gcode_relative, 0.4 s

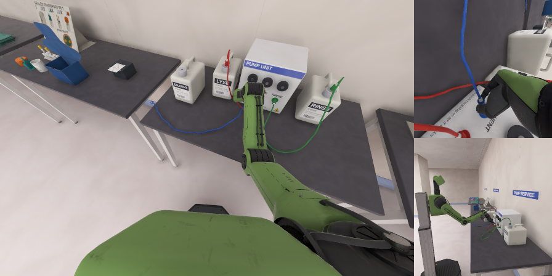R 731 -171 92, 61 -56 -56, 35 82 -44, 4, tips 16 34 124, 16 61 125, 7 45 63, -10 43 56. Base. Head 4 58. Camera 119 5 627, 53 4 -85, 7 -100 0

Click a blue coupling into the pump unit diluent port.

G91 G1 X7.8 Y-4.0 Z1.7 A-0.5 B0.0 C0.0 S0.0
